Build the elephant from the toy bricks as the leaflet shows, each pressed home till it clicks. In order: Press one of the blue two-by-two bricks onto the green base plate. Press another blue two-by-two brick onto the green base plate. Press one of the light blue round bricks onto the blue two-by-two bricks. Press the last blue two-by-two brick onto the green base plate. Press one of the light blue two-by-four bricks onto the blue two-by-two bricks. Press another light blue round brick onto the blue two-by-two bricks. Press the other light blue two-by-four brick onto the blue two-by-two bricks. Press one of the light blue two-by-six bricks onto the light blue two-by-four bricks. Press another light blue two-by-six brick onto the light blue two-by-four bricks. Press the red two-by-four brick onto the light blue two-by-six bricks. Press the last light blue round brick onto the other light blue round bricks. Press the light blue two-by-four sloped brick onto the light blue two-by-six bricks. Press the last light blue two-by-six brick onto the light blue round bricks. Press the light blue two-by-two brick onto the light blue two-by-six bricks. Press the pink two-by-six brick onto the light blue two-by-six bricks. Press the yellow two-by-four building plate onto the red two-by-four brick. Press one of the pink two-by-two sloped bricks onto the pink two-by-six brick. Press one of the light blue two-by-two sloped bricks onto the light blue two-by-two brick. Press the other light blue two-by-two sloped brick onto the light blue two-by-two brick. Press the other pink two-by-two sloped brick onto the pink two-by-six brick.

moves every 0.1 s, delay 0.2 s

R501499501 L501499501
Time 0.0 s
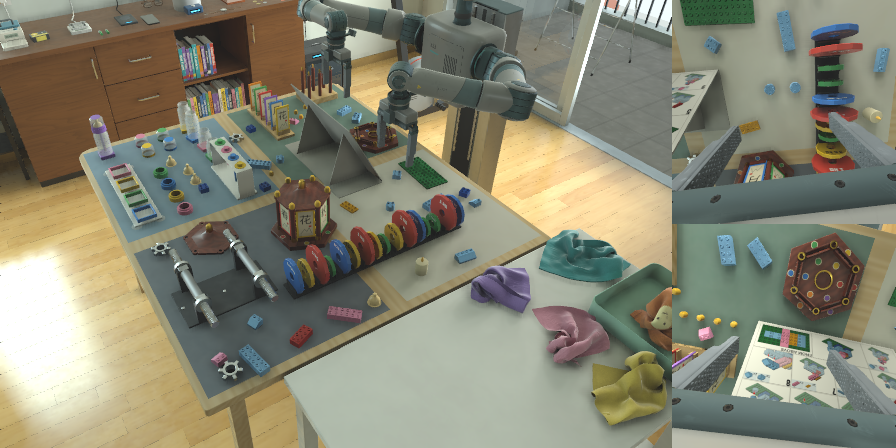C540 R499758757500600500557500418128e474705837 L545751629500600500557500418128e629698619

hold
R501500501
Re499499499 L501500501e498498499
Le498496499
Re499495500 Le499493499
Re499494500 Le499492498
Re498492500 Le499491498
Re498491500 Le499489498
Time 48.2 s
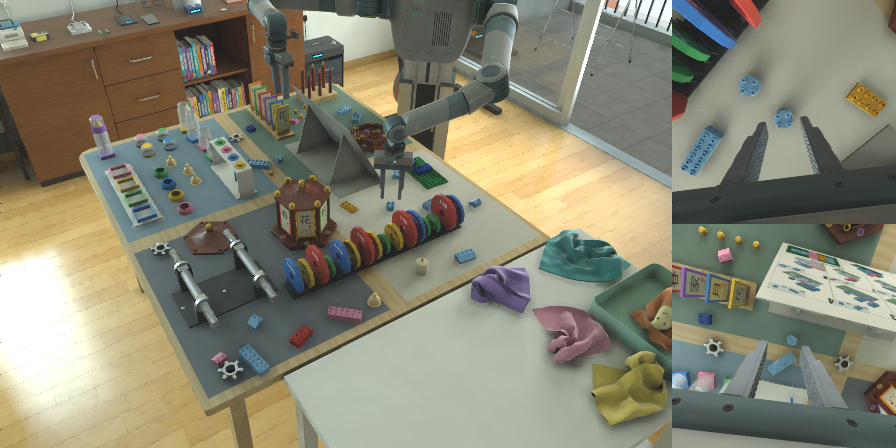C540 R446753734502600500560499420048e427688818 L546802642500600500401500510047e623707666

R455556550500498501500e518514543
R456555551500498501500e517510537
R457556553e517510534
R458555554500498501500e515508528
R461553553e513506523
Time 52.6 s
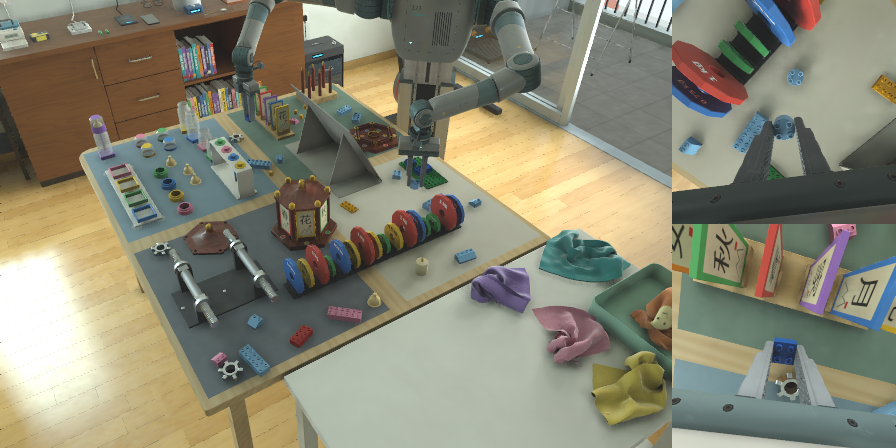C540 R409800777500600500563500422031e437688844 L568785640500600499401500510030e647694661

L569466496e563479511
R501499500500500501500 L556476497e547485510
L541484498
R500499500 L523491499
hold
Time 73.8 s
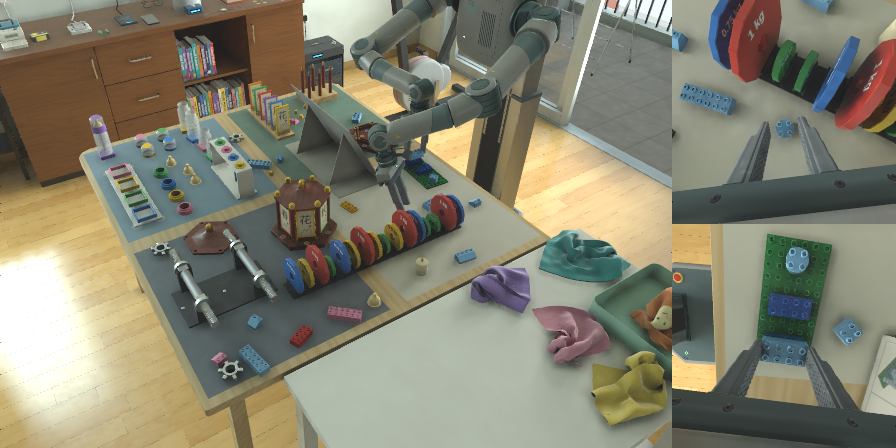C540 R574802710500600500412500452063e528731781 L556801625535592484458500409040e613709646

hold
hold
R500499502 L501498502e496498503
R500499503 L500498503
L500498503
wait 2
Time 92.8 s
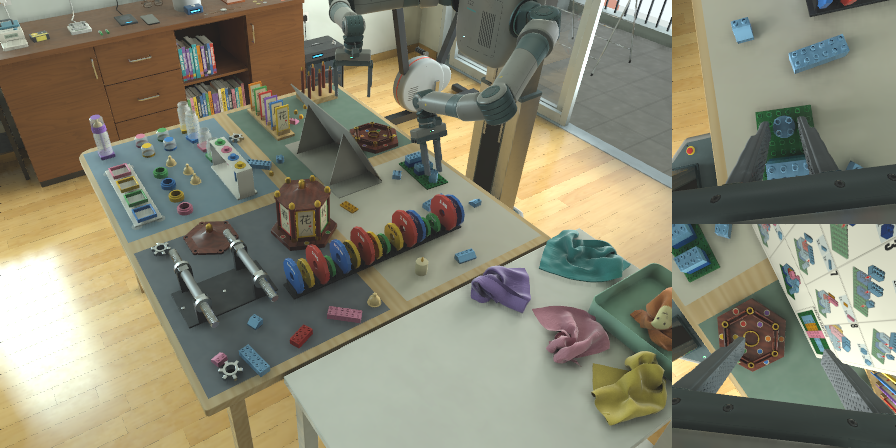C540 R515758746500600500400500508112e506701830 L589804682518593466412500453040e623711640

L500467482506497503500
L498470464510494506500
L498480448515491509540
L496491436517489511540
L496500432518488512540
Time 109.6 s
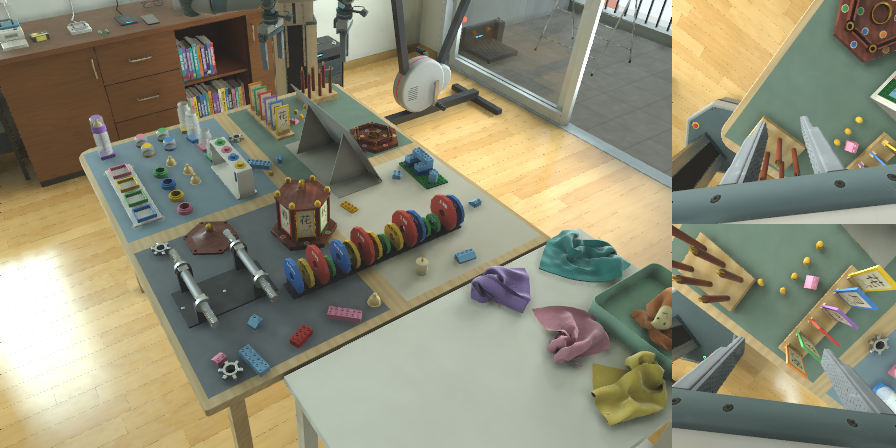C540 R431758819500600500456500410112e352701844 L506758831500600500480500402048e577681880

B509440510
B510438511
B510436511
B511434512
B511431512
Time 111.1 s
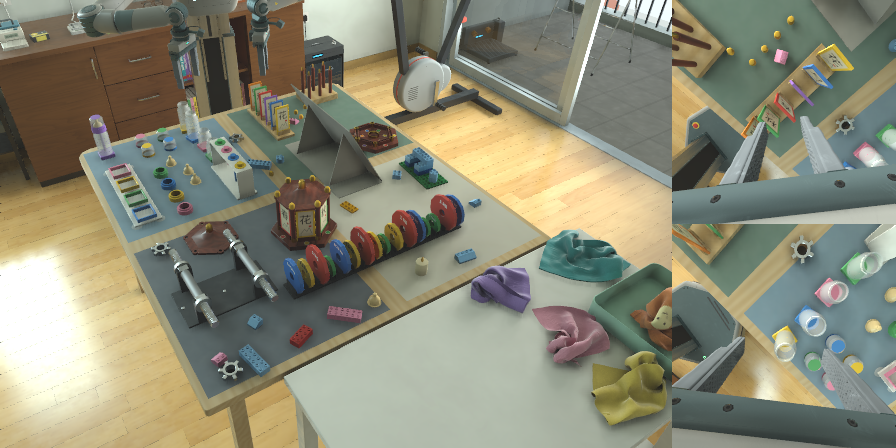C540 R349758775500600500468500405112e268701791 L422758797500600500493500400048e488681855

B512423513
B513423513
B512423513
B512424513
B512425513
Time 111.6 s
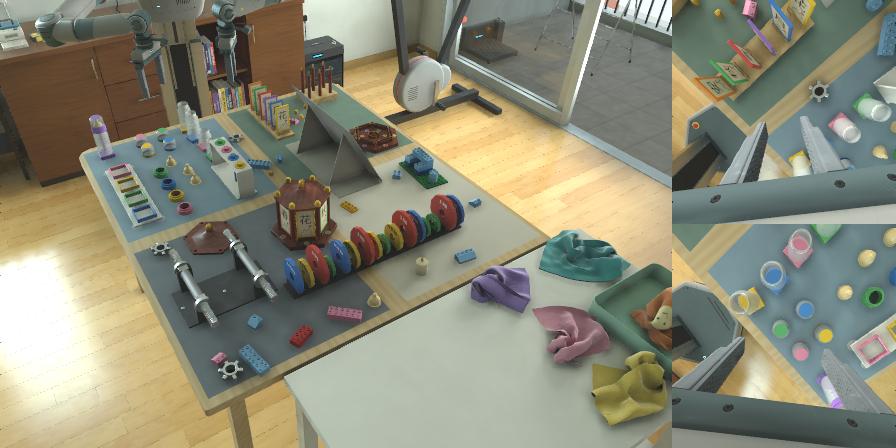C540 R320758756500600500472500404112e238701768 L391758782500600500498500400048e454681843

B512426513
B512427513
B512428512
B512430512
B511432512
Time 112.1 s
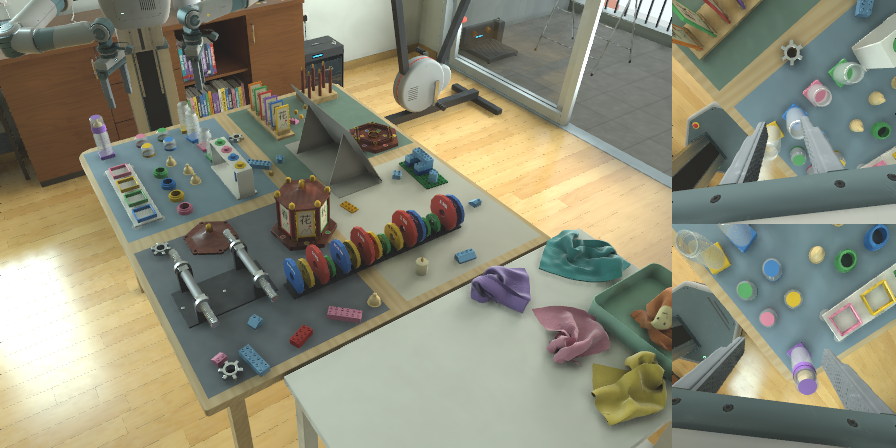C540 R290758735500600500477500403112e205701739 L360758764500600500503500400048e417681827

B510434512
B510436511
B510438510
B510440510
B509442510
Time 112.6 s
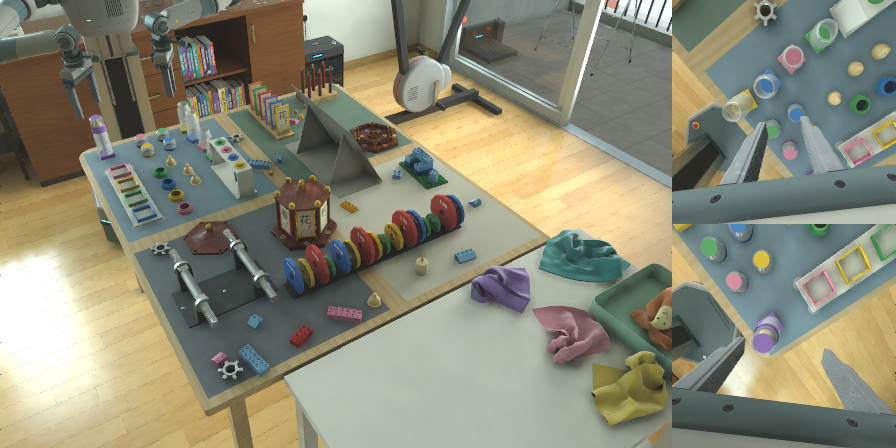C540 R269758718500600500481500402112e186701721 L338758749500600500507500400048e395681816

B508445509
B508448509
B508451508
B507454508
B506458507
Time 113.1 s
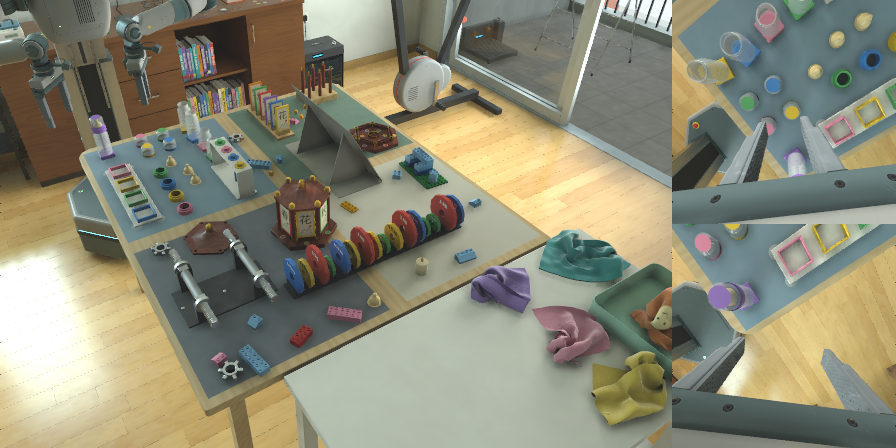C540 R249758701500600500484500401112e167701702 L318758735500600500510500401048e372681804

B506461507
B506464506
B505467506
B505471505
B504474505
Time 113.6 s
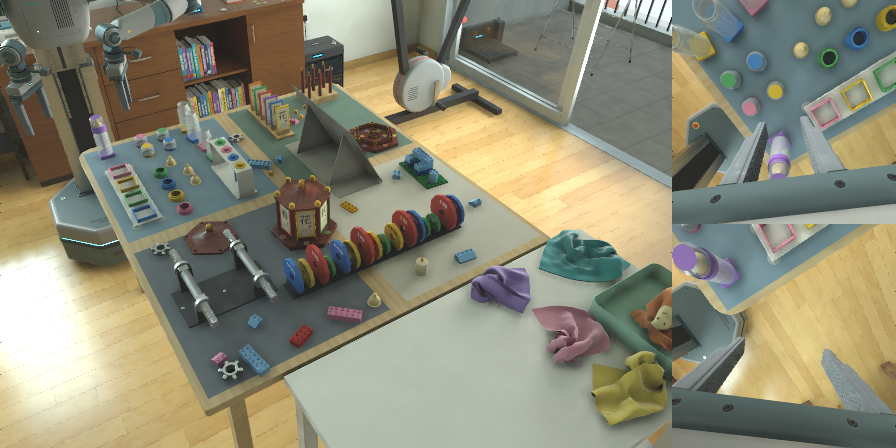C540 R236758689500600500487500401112e153701687 L303758725500600500513500401048e355681794

B503478504
B502482503
B502486502
B502489502
B502493501
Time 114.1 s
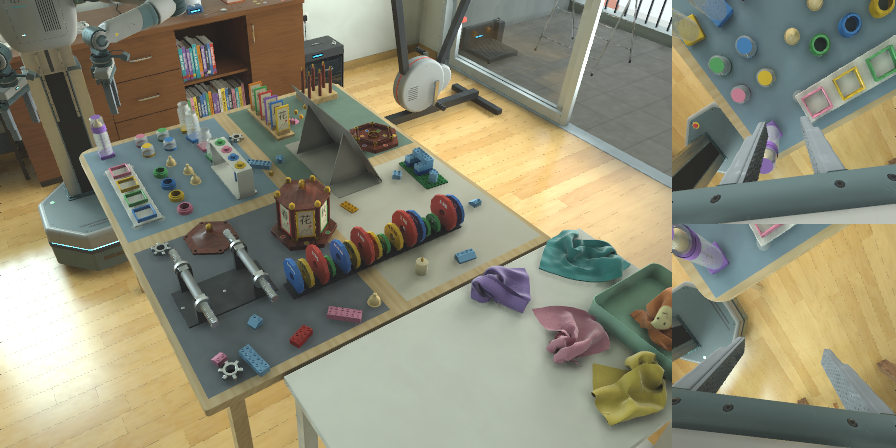C540 R228758682500600500488500401112e144701677 L295758719500600500514500401048e344681788

hold
hold
hold
hold
hold
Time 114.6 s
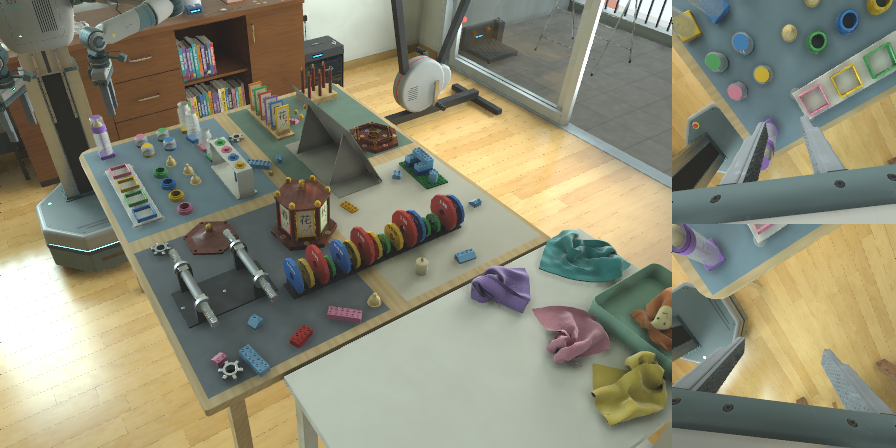C540 R227758681500600500489500401112e143701676 L294758717500600500514500401048e343681787

hold
hold
B501498502
B502494506
B503489511
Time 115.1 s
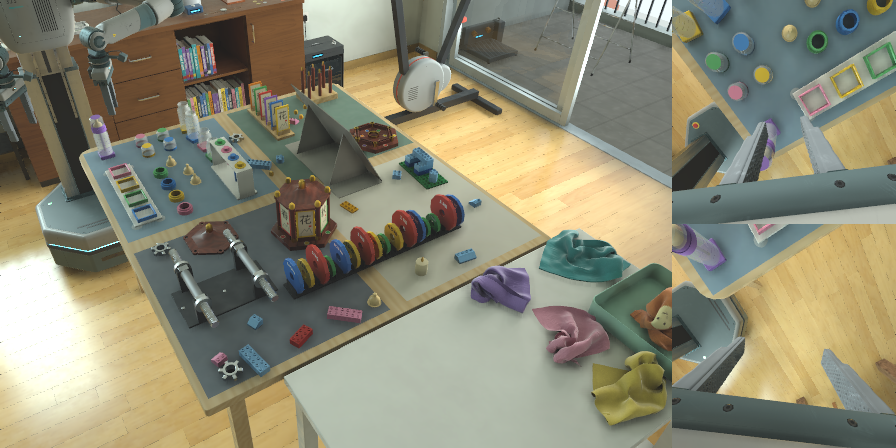C540 R227758681500600500489500401112e143701676 L294758717500600500514500401048e343681787

B504484515
B506480520
B508475525
B510470529
B511466534
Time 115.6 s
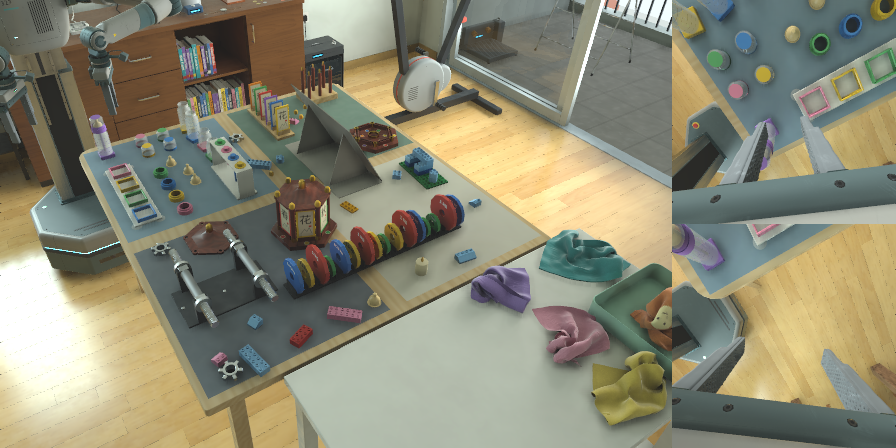C540 R230758677500600500495500400112e146701666 L295758718500600500521500402048e339681790

B512462538
B514457542
B516453546
B517450550
B518447553
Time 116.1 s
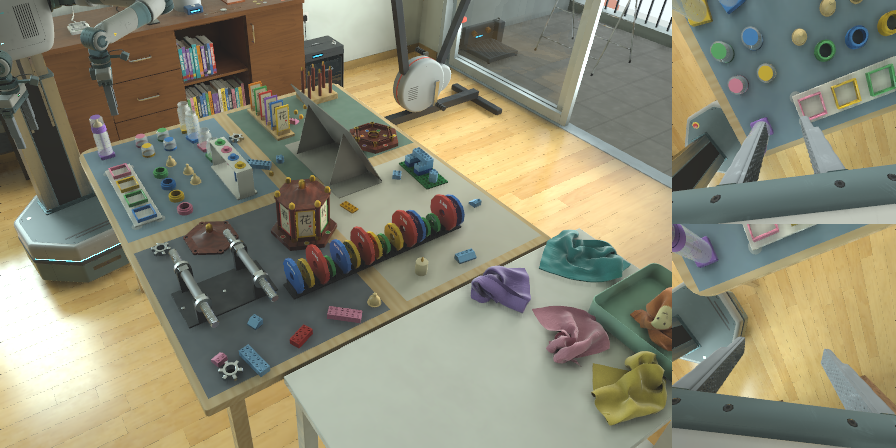C540 R237758668500600500508500400112e153701649 L295758717500600500533500406048e331681793

B519444557
B520441560
B521438562
B523435564
B524433567
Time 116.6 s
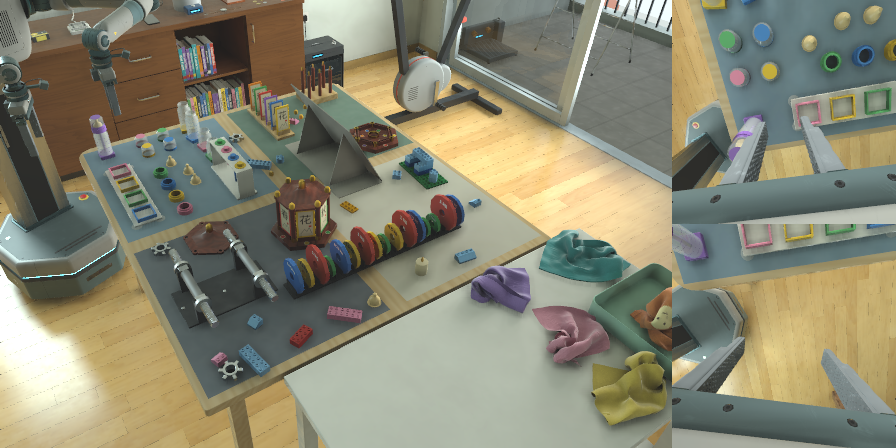C540 R251758655500600500530500405112e176701616 L297758716500600500554500416048e313681799

B524432569
B525430570
B526429571
B526428572
B526428573
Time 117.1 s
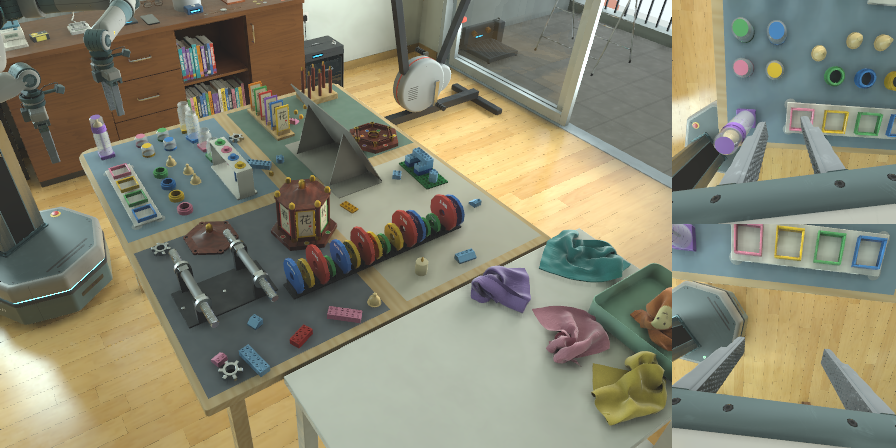C540 R268758645500600500551500414112e200701593 L298758715500600500571500430048e298681800

B526428573
B526428573
B526428572
B525429572
B525430571
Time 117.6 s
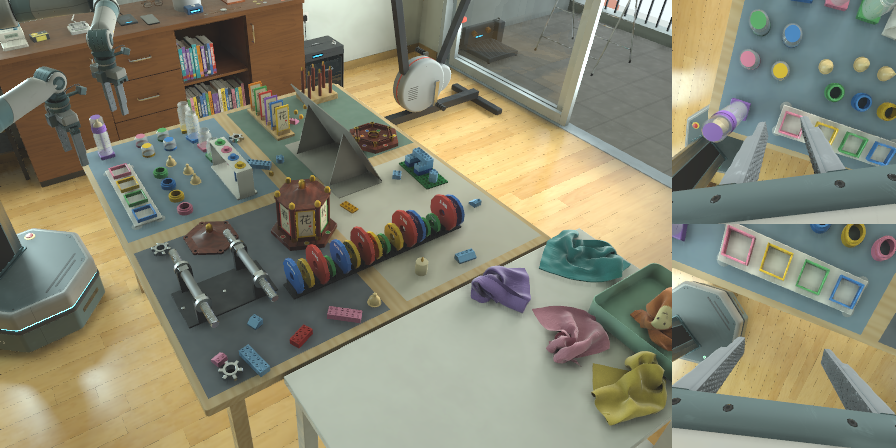C540 R289758639500600500572500431112e238701571 L301758715500600500587500451048e277681796

B524431569
B524433567
B523435565
B522437563
B521440561
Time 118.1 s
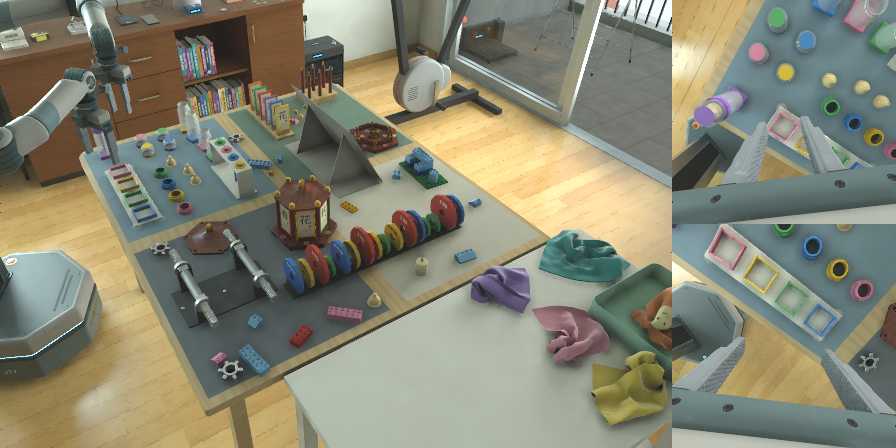C540 R313758640500600500588500453112e287701559 L303758715500600500597500478048e256681786

B520443558
B518446554
B517449551
B516453547
B514456543
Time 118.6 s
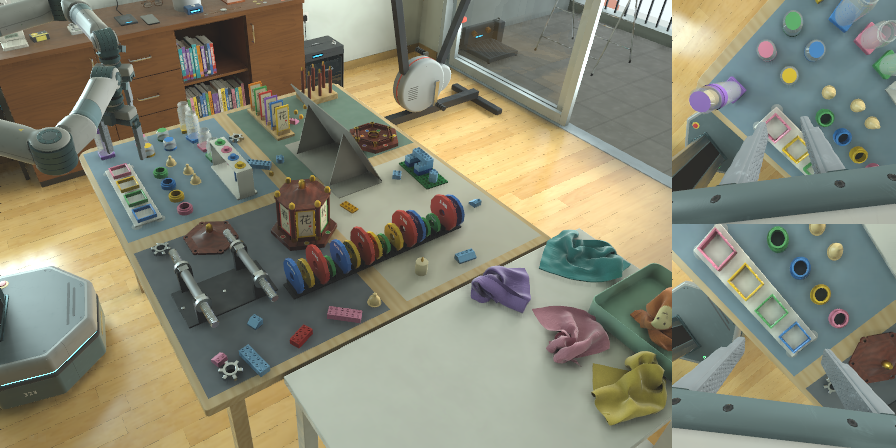C540 R329759644500600500596500471112e315701560 L304758716500600500600500496048e246681778

B512460539
B511465535
B510470531
B509474526
B507478522
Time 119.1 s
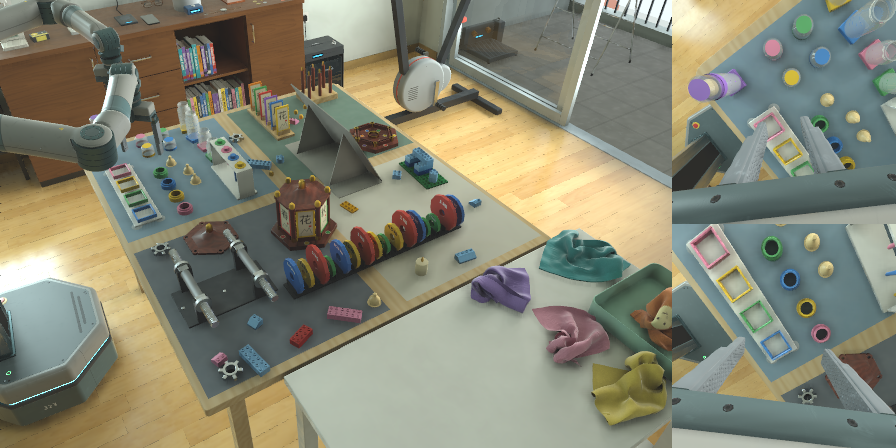C540 R341758649500600500599500486112e344701565 L305758716500600500599500512048e237681767

B505483517
B503488512
B502493507
B501497502
B504497496
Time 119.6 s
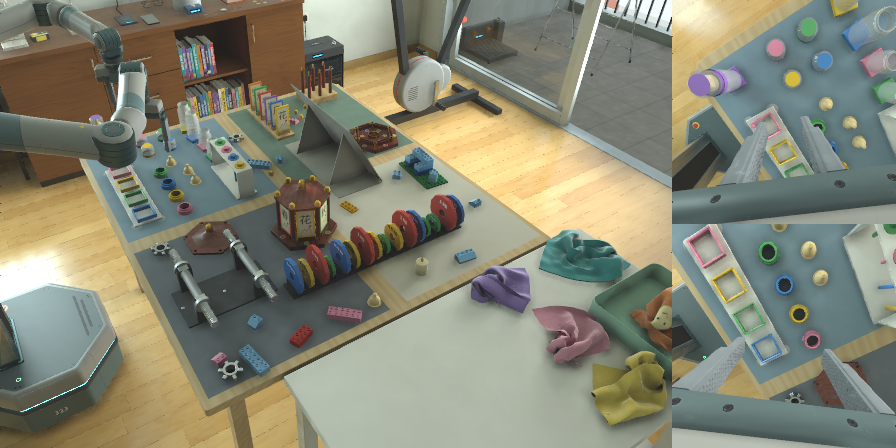C540 R345758651500600500600500492112e353701567 L306758717500600500598500518048e235681763

B509493490
B515488484
B521484477
B527479471
B531475465
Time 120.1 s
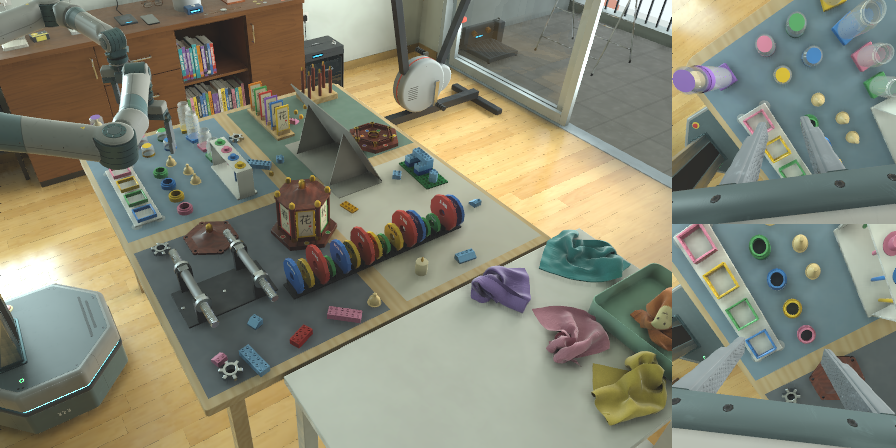C540 R351758647500600500599500489112e356701563 L314758713501600500599499515048e243681762

B535472460
B539469456
B543465452
B546462448
B548460445
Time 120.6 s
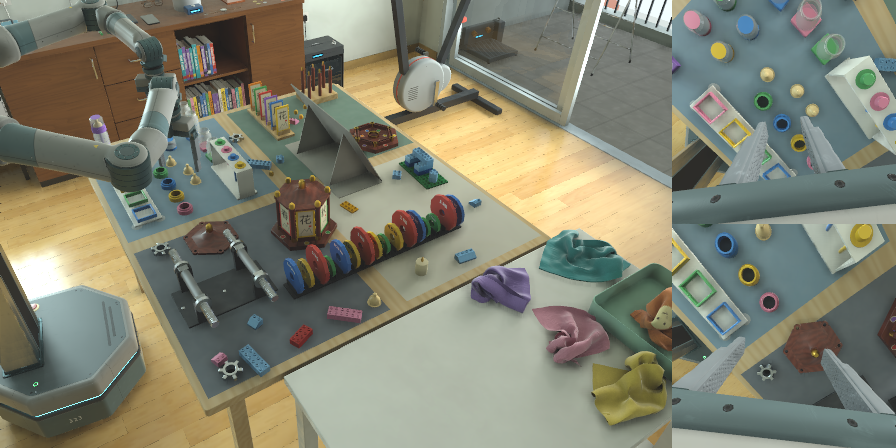C540 R381758618500600500596500473112e373701533 L356758690500600500600500499048e295681748

B550459443
B551458441
B551457441
B551457441
B551458442
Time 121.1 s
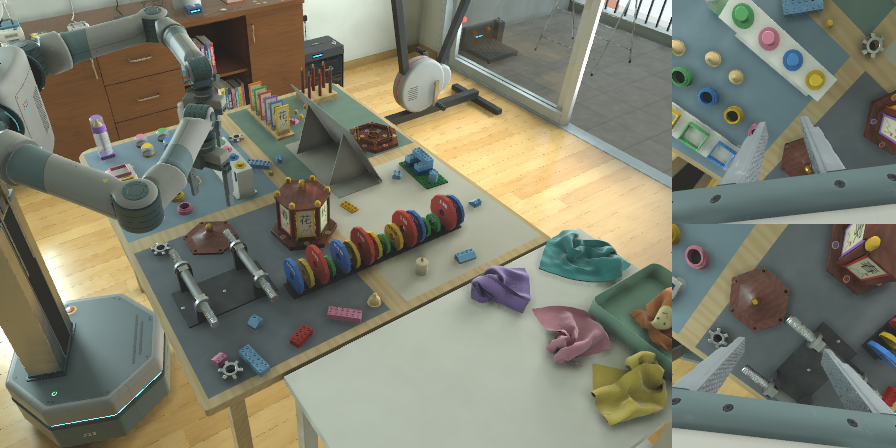C540 R413758573500600500588500453112e387701493 L403758649500600500597500478048e356681719

B550459443
B548460445
B546462448
B543465451
B539469456
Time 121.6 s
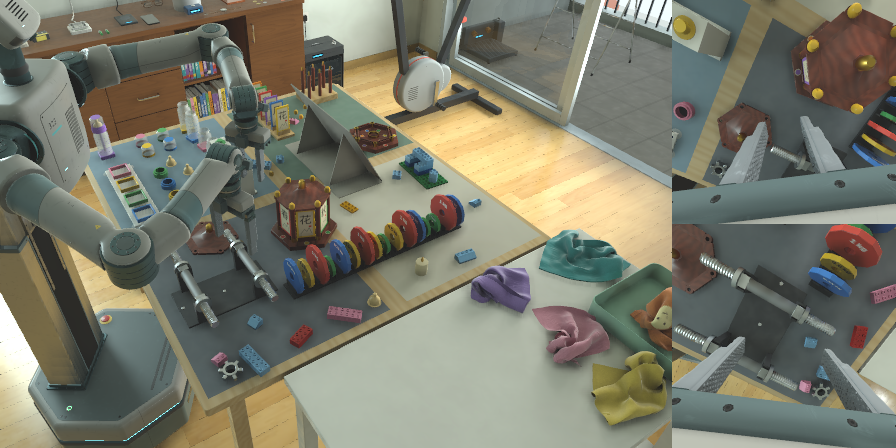C540 R434759524500600500577500436112e392701451 L440758600500600500591500458048e408681679

B534472460
B530476466
B526480471
B521484477
B515488483
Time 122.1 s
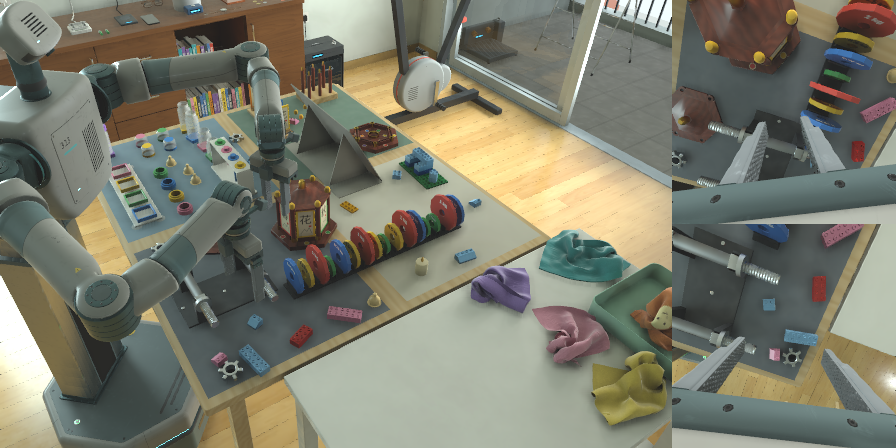C540 R442758491500600501568500427112e391701426 L457758566500600500585500447048e434681651

B509493490
hold
hold
hold
hold
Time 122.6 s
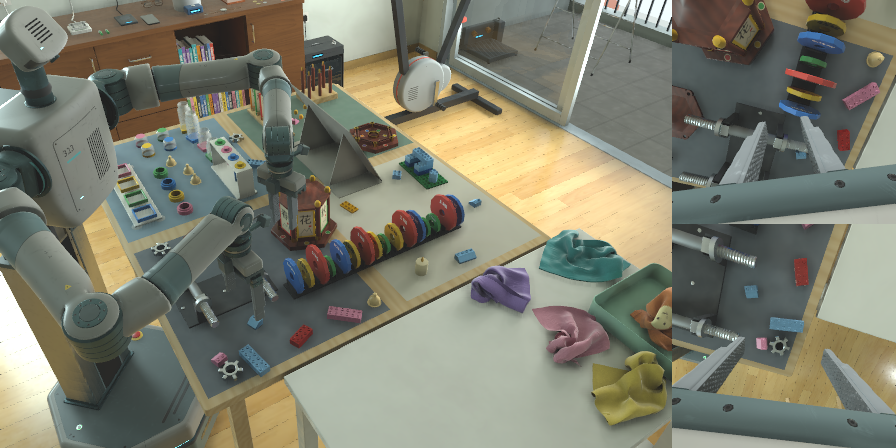C540 R444759480500600501565500424112e389701415 L462758554500600500582500443048e445681637

hold
hold
hold
hold
hold
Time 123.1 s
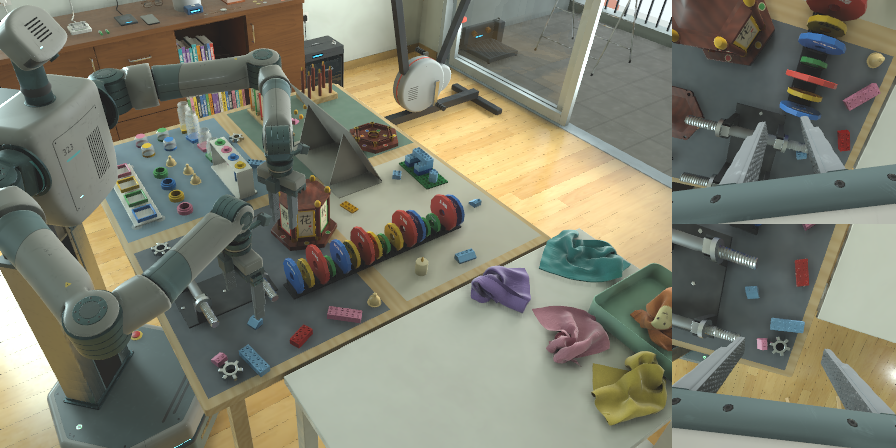C540 R444759481500600500565500424112e390701416 L462758554500600500582500443048e445681637

hold
hold
R499501500
R499507499
R499517498500499500500
R500534496500498500500
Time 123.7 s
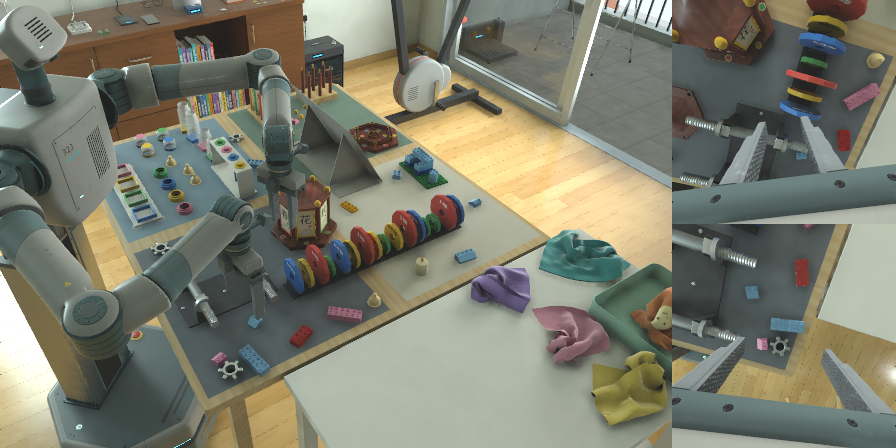C540 R444759481500600500565500424112e389701415 L462758554500600500582500443048e445681638

R501552494
R501566494500498500500
R501574495500498499500
R500574497
R499570499
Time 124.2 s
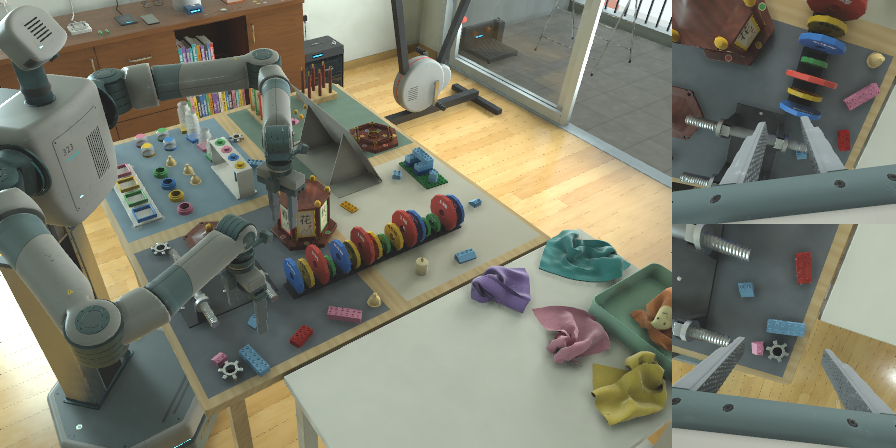C540 R444773479499600500566501425112e387709415 L462758554500600500582500443048e445681638

R498555499
R498538500
R499520500
hold
R499502501
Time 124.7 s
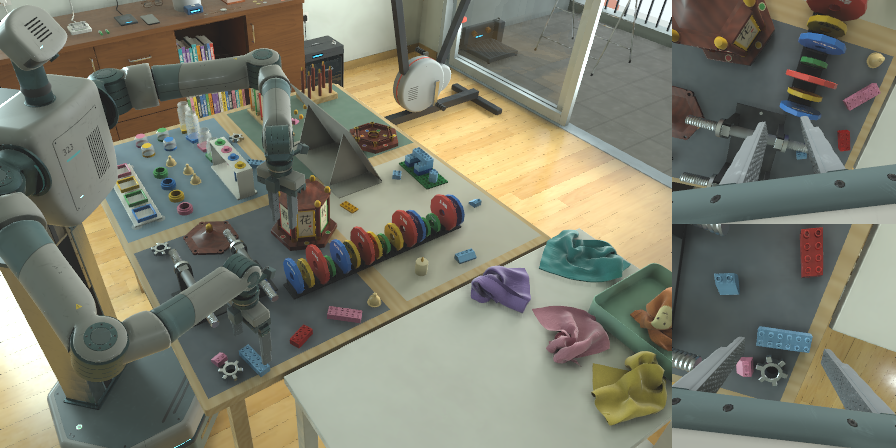C540 R444800478500600500567500426112e384722418 L462758554500600500582500443048e445681638

hold
hold
hold
R499512500500499500500
R499524500
R499531501499499501500
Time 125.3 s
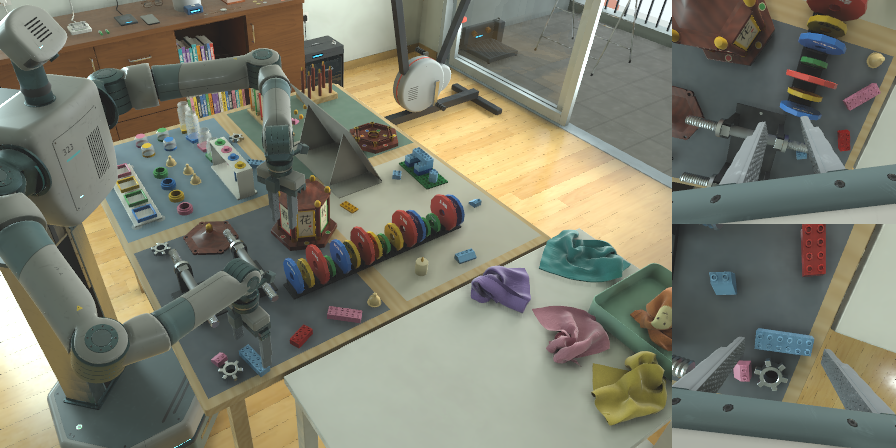C540 R444802478500600500567500426112e384723418 L462758554500600500582500443048e445681637

R500527501
R499517501
R499508500500500499460
R499501500500500499460
R499499500500501499460
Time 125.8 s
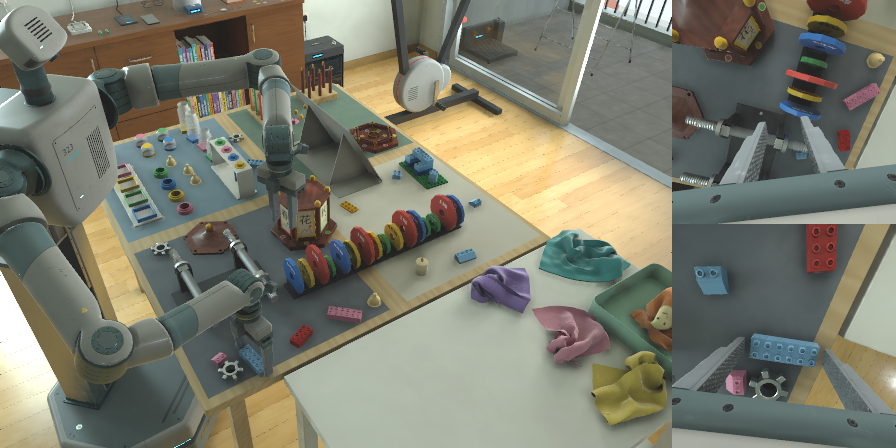C540 R444812478499600500568500427112e384728421 L462758554500600500582500443048e445681637

R499499500500501500490
R499499500500500500490
R499498500500500500490
R499496500
R499488500
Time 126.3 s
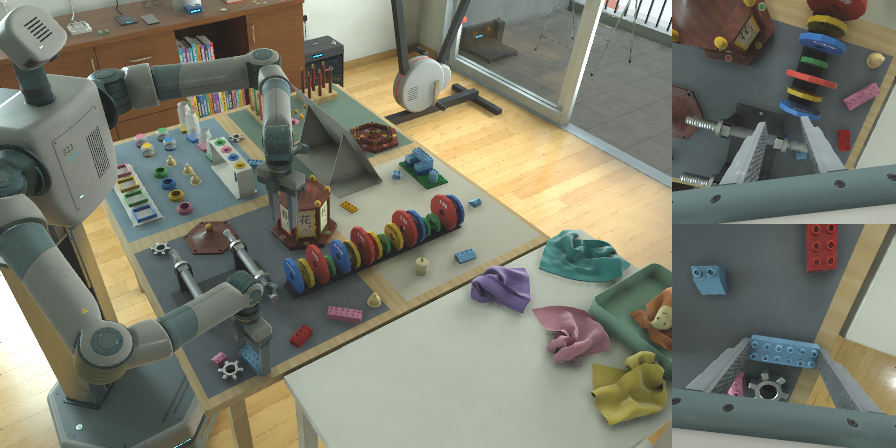C540 R444813478500600500568500426095e384728421 L462758554500600500582500443048e445681637

R499476500
R499456501500499500500
R497439502500496500500
R490431505500484501500e507464489
R482431509500472501500e506461488
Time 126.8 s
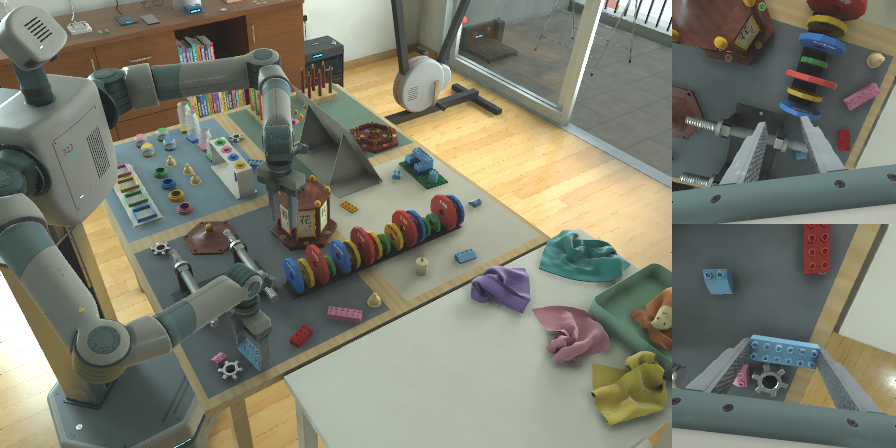C540 R444804478500600500568500427095e384725419 L462758554500600500582500443048e445681637

R474436512500460501500
R469441514500453501500
R467446516500448501500
R466449516500447501500
R467452516500447501500
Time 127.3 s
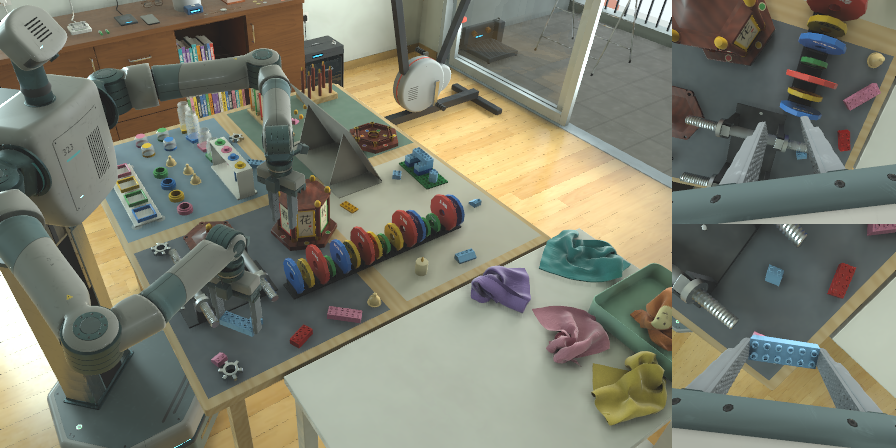C540 R435775483501600500596499471095e385708413 L462758554500600500582500443048e445681638

R467455516500448501500
R471462514500454501500
R477471511500464501500
R485482507500477501500
hold
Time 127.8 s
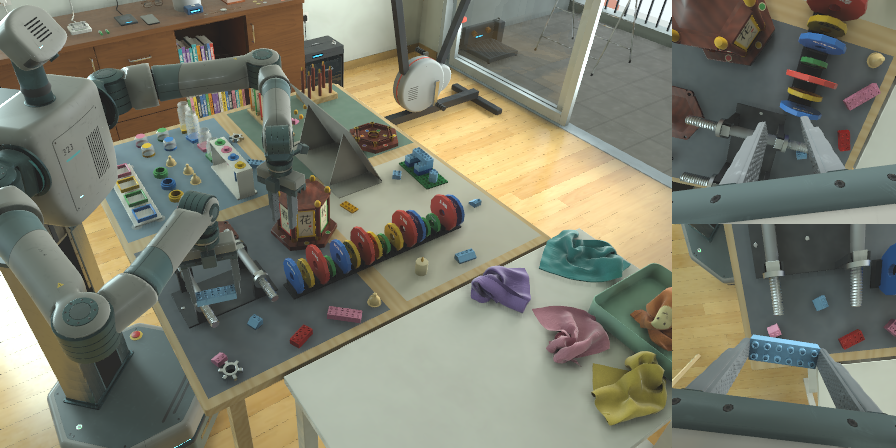C540 R424759488500600500594500534095e386699412 L462758554500600500582500443048e445681637

hold
hold
hold
L500502493
L502506483
L506516466
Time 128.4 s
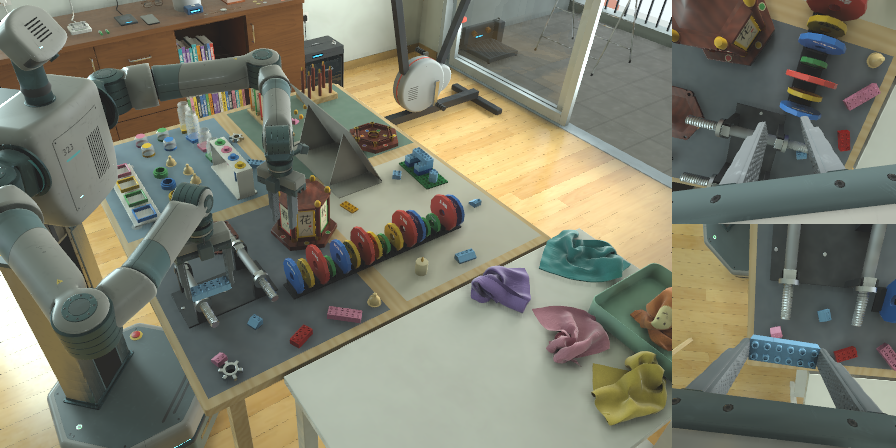C540 R421756489500600500588500548095e387697412 L462758554500600500582500443048e445681637

L510524451
L513532438
L515536431e507524426
L514541430e503527422
Re500498499 L514545432e497530423
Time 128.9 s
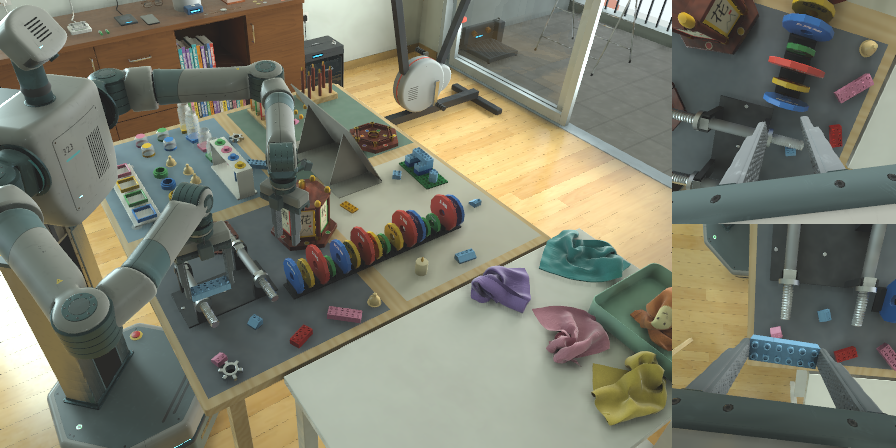C540 R421756489500600500588501547095e387697412 L465765541500600500582501443048e448686623

L513550435e492534424
L513554439
L512556444
L511554451
L508544463
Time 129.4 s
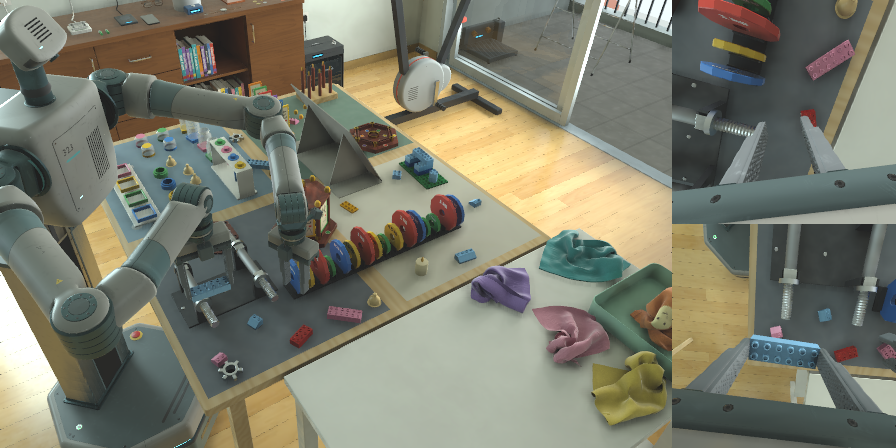C540 R421756489500600500588500547095e387696412 L471784513499600501582501443048e447698592

L505532476
L503517488
hold
L500501500
hold
